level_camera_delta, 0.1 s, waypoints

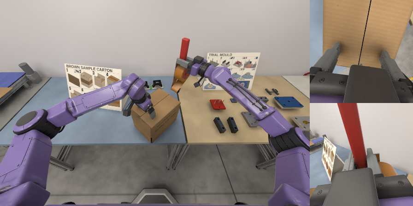R 139 313 583, -70 2 71, 71 -3 70, 26. L -46 487 376, 17 97 18, 71 0 -70, 93. Base. Head 0 49. Camera 693, 0 75 66, 100 0 0

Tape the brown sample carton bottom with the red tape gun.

R500513500502498500490 L499509500499500500501 B500500500 E499500
